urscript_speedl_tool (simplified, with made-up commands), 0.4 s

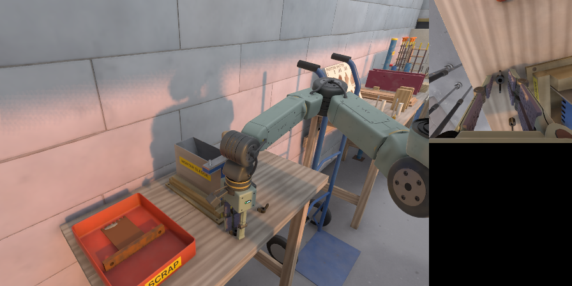R 57 505 490, 0 100 0, -50 0 87, 30. Base. Camera 527, 0 45 89, 100 0 0

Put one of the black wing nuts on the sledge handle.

speedl(in_tool([0.000, 0.000, 0.001, 0.00, 0.00, 0.00]), a=5)
rq_move(238)
set_base([0.000, 0.000, 0.000])
